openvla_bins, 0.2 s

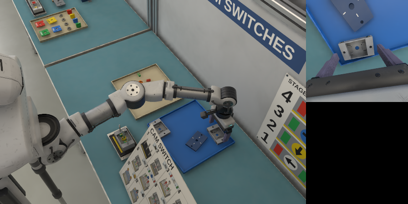R 288 123 1326, 0 64 77, -42 -70 58, 100. Base. Camera 1153, 0 -63 -77

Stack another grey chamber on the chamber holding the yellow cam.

129 133 134 128 128 128 231 128 128 128
